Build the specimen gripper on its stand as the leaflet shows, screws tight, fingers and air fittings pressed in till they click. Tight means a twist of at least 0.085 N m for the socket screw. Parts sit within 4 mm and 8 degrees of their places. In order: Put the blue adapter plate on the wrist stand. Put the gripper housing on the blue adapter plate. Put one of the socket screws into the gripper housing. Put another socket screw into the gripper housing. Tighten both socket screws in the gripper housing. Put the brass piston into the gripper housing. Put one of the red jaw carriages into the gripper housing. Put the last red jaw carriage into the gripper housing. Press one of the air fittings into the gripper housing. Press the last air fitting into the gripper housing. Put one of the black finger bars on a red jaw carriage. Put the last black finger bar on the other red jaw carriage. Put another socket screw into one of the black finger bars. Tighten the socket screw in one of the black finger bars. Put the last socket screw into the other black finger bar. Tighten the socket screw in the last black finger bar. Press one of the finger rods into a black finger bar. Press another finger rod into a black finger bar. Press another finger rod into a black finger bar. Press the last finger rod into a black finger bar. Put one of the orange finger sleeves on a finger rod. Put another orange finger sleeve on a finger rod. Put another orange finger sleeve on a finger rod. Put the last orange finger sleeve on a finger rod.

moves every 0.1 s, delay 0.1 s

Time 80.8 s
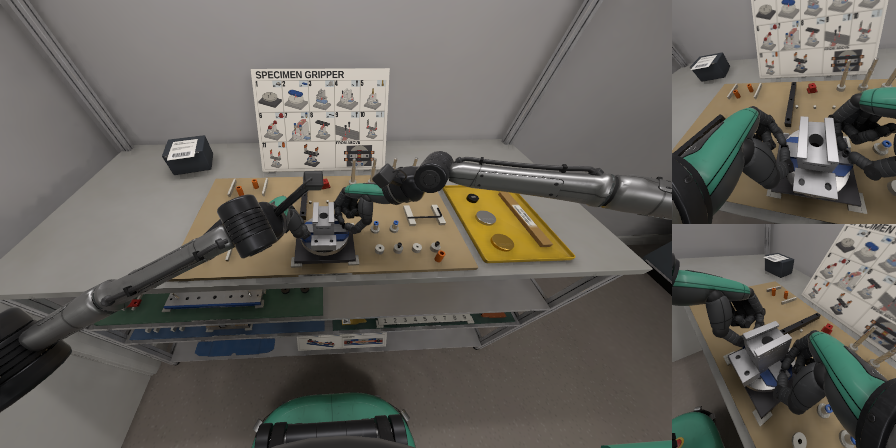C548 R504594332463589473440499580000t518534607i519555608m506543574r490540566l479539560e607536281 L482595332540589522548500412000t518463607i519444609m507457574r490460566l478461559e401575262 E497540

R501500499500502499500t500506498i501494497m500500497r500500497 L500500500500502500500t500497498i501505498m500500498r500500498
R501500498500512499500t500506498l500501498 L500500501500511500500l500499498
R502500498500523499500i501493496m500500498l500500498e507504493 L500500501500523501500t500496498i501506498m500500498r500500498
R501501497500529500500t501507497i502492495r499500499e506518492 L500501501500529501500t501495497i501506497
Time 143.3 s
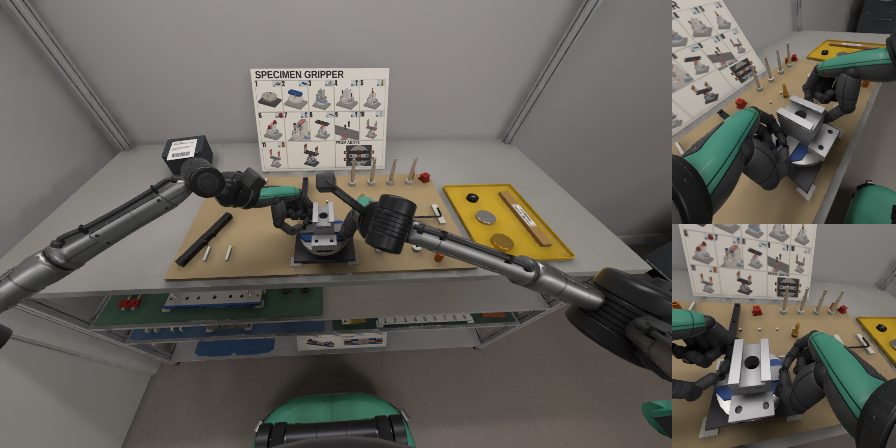C548 R504595332458589518539499592000t517536606i519556607m507543569r490541562l478540556e595572276 L482596332539589476448500415000t517463606i520444608m506457569r491459562l478460556e392564262 E497540

Ri500502500 L500501499500501501500t500503500i500498500
R500499499500498499500 L500501499500498501500i500498500
R501500501500482500500i500501500 L500501498500482500500t500500501i500498500e495503490
R501500502499464500500 L499501497500464500500e496511484
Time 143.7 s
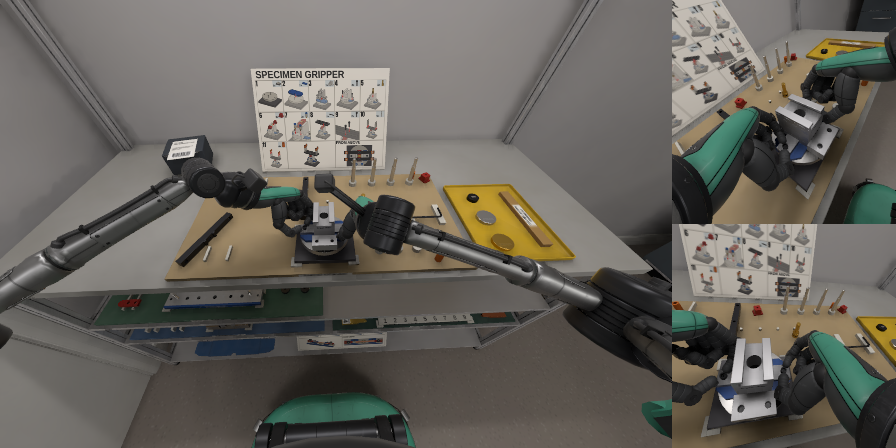C548 R504595332458589518538499592002t517534606i519559607m507543569r490541562l478540556e595572276 L482596331539589476448500414003t517467606i520441608m506457570r490459562l478460557e392564262 E497540

R501500502499455500500m500500501 L500499496500455500500
R501500502500453501500t500500501 L501499497500453500500t500501500
R501500503500454501500 L501499499501454500500t500501500
R501499504500457501500i499501501m499500505r500499505l501499504 L501499499501456500500t501499500i499501499m500500504r500501504l501501503
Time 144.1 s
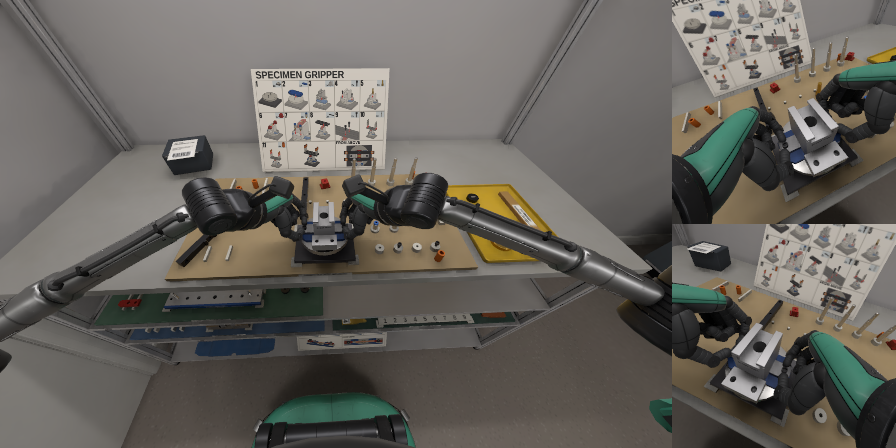C548 R504595332456589490479500598002t517534605i519560607m507543570r490541561l478540556e606563272 L482596331545589501505499400003t517466606i520439608m506457570r490459562l478460557e393570258 E497540

R500499504500470502500t500504501 L500498500501469500500t501496500i498500499
R499499503500487502500 L500499501501486500500
Lt500497500i499500500
Rt500504497i501494497m500501499r500501499l500500499 L499500501t500501500i500501500
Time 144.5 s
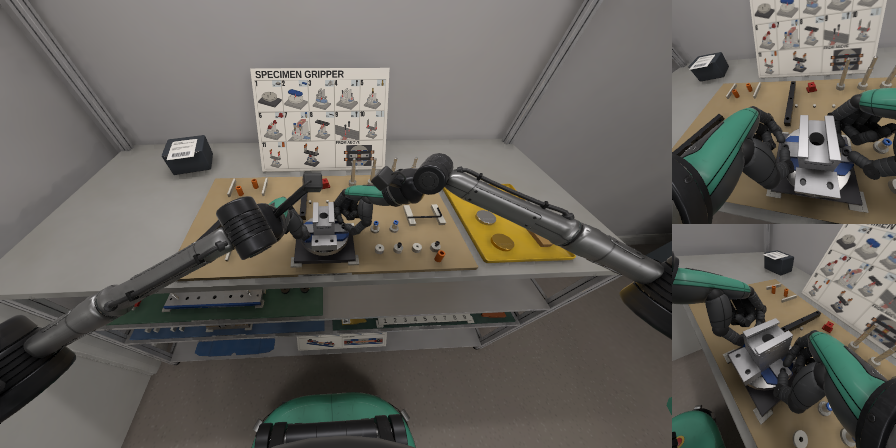C548 R504594332463589473440500580001t518536607i518561608m506543574r490540566l479539559e604560275 L482596331540589522548500412001t518464606i518440608m506457574r490460566l479461560e402578261 E497540

Rt502513491i503486492m500500497r500500497l500500498 Lt500499498i500504498m500500499r500500499l500499499
Rt503521485i505480487r500500497l501500497 L500500501499501500500t500498498i501504498m500500498r500500498l500499498
R499500501500501500500t503522485i504482488m500500497r500500497 Lr500500498
Rt503523484i504481487m500500497r500500497l501501497 L499500501500501500500t500497499i500502500m500500498r500500498
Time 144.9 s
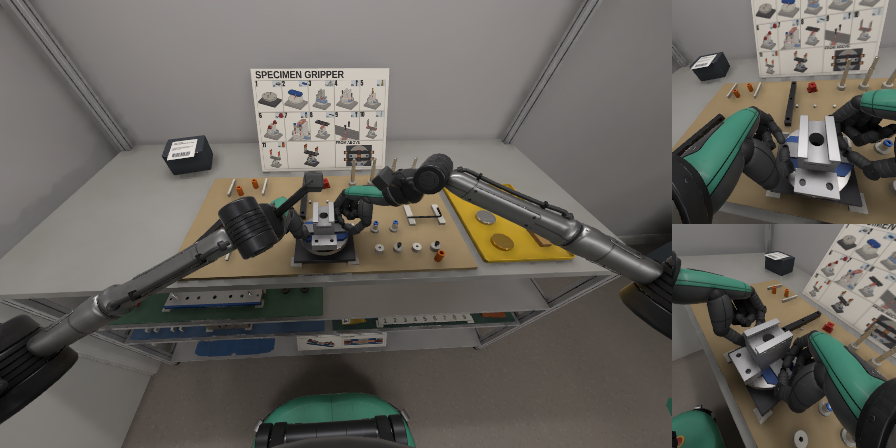C548 R504594332463589473440499580000t518537606i519557606m506543572r490540564l479539558e605560275 L482596332540589521548500412000t517464605i519443606m506457573r490460565l479461559e402578261 E497540

R500501500500513500500m500500497r500500497 L499500502500513500500t501496499i500502500l500500499
R501501499500530499500m500500497r500500497l500500498e505510488 L499501502500530501500i500503499m500500498r500499498
R501502498500541499500m500500497r500500497l500500498 L499501503500541501500t501494498i501504499l500500499
R500502498500546500500 L500501503499546500500t500494497i501505498
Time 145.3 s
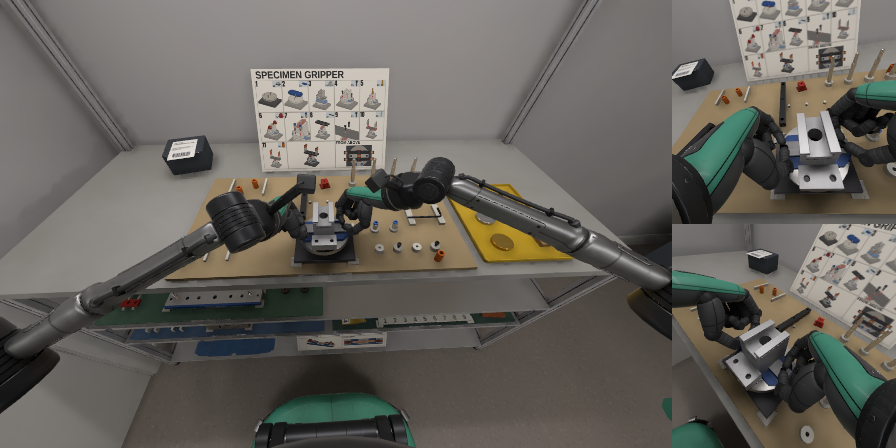C548 R504594332459589481458500591000t518538607i519557607m506543568r490540560l479540555e606562273 L482596332543590512528500404000t518463606i519444606m506457571r490460563l478460557e397574259 E497540

R500502498500547500500m500500497r500501498l500501498 L500501503499547499500t500493497l501500499
R500502499500547500500 L501501503500546499500t500492496i501507497r500500499
R500501499501536500500 L501500503501534498500i501507496m500499499
R500501500501518500500t503522484m500501498r500501499l500501499 L501500502501517498500i501508496
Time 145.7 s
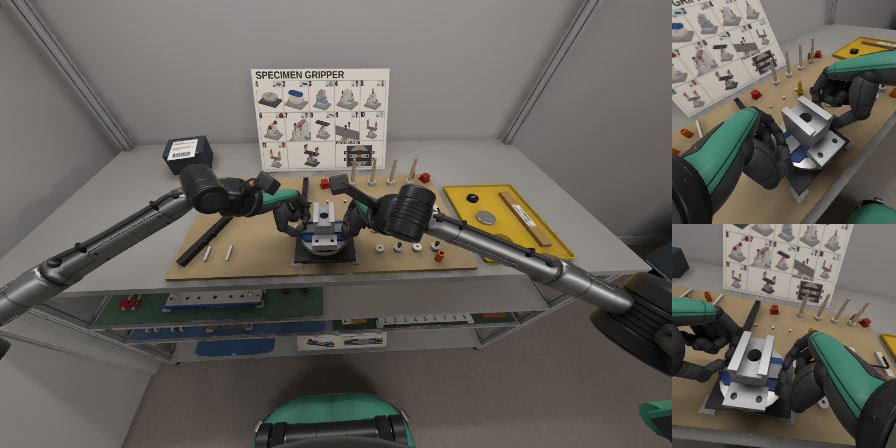C548 R504595332456589511524500597000t518538607i519557607m506543565r490541558l479540552e599571274 L482596332541590482461499408000t518463606i519443607m506457570r490459562l479460556e392566261 E497540

Rt501511493i502490494m500501500 L500500500t500496498i501504498m500500499
R500501500t500499500i500499500m500500501r500499500l500500501 L500500499t500500499i500499500m500501501
R500501499i500501500r500499501l500499501 L499501498t500501500
R500501499499501500500t500498500i500502500 Lt500502500i500498500
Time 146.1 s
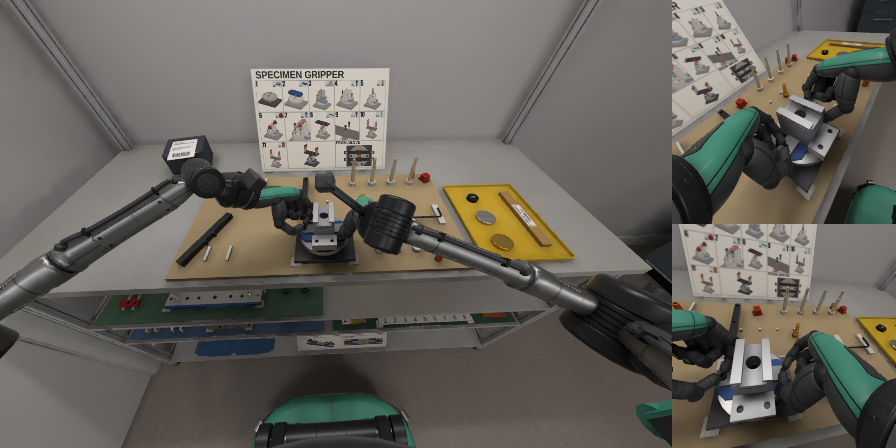C548 R504594332458589519539499592000t518537607i519557607m506544564r490541557l478541552e594574275 L482596332539589477448500415000t518463606i519443607m506456569r490459561l479460556e393566262 E497540

R500500499t500497500i500503500 L500500499500501500500t500503501i500498500
Lt500502500
R500500501500489500500 L500500499499489500500i500499500
R500500502500470500500t500498500m500499503r500500502l501500502e528481491 L499501498499470501500t500501500i500499500m500500501r500500502l500500501
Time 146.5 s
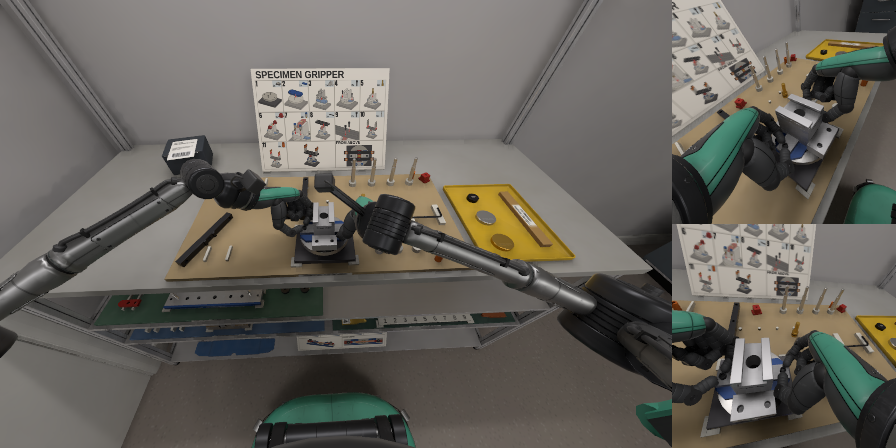C548 R504595332458589518540500592002t518534606i519559607m506544565r490540558l478540552e594574275 L482596331539589476447500415001t518465606i519441607m506457570r490459561l479460556e393566262 E497540

R501500502500458500500 L500501496500458501500m500500503l500500502
R502500502500453501500m500500503 L501499497501454500500
R501500503500453501500r500500501l500499501 L502499498501454500500i499499500r500500502l500500502
R501500504500456501500t499499501 L502499499501455500500t500501500
